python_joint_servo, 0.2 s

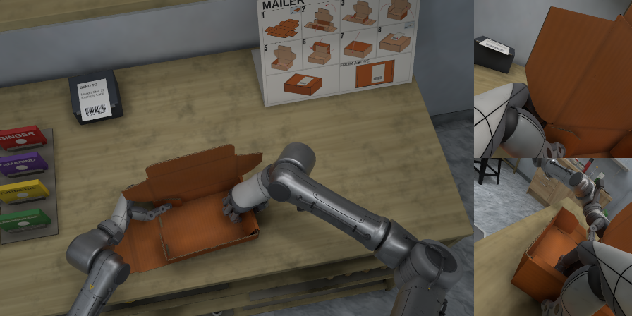R joints 36 46 -42 103 85 -70 -49, 567 -175 25, 1 0 -100, -8 100 0, 23, tips 16 37 132, 25 76 135, 7 76 136, -11 76 131. L joints 17 21 -33 99 40 -29 56, 639 18 41, 6 -89 -46, -100 -4 -6, 2, tips 16 -34 133, 24 -52 135, 8 -51 136, -11 -51 130. Torso joints 755. Base. Camera 162 -68 1298, 40 -8 -91, -20 -98 0
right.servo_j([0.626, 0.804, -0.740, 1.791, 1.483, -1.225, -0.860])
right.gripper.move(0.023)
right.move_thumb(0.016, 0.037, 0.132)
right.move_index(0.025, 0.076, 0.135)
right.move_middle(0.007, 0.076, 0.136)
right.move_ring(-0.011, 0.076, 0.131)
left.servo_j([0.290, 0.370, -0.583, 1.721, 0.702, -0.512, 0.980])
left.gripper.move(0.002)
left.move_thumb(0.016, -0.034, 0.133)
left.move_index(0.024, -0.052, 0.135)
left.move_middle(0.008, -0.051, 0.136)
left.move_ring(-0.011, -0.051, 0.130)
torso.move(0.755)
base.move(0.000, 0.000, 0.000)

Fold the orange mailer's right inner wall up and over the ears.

right.servo_j([0.622, 0.797, -0.746, 1.772, 1.478, -1.221, -0.875])
right.gripper.move(0.006)
right.move_thumb(0.016, 0.048, 0.129)
right.move_index(0.024, 0.065, 0.133)
right.move_middle(0.006, 0.069, 0.134)
right.move_ring(-0.011, 0.074, 0.131)
left.servo_j([0.291, 0.369, -0.590, 1.705, 0.705, -0.505, 0.969])
left.gripper.move(0.000)
left.move_thumb(0.019, -0.063, 0.121)
left.move_index(0.019, -0.033, 0.126)
left.move_middle(0.005, -0.041, 0.130)
